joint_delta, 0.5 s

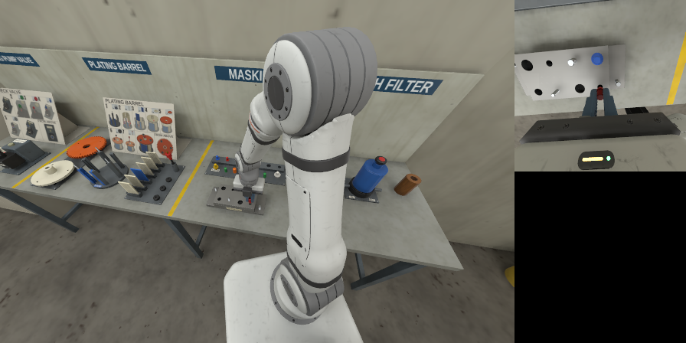R joints -15 14 137 0 30 36, 392 90 85, -1 0 -100, -36 -93 0, 11. Torso joints 514. Camera 0 135 694, 66 -13 -74, -19 -98 0

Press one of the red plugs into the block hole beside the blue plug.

R499542507501451500489
